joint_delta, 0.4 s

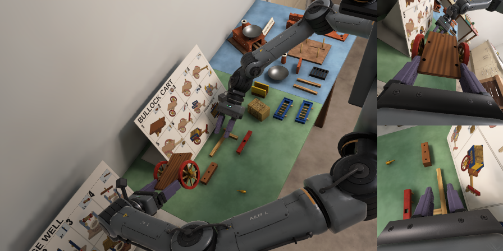R joints 67 32 -107 72 -22 26 -133, 528 -59 51, 3 76 -65, 100 -4 0, 31. L joints 78 51 -107 60 -44 74 -127, 532 293 206, -10 -93 -36, -86 -11 50, 84. Torso joints 576. Base. Camera 76 681 1234, 39 -48 -79, -85 -51 -12

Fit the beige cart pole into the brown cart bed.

R472460496444517509491500 L499500501499501503500490 B500500500
